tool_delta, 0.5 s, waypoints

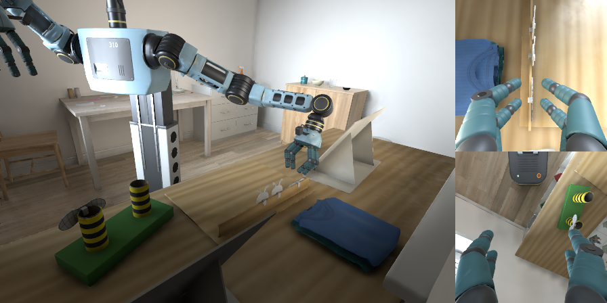R -524 53 595, 0 100 0, 94 0 -33, 112, tips 19 -66 131, 19 66 131, -19 66 131, -19 -66 131. L 246 360 733, -34 90 -28, -65 0 76, 30, tips 19 23 131, 19 -23 131, -19 -23 131, -19 23 131. Base. Camera 478, 1 39 92, 100 -3 0

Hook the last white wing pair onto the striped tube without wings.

R500500500 L487499511500498500501i500500500m500501500r500501500 B500500500
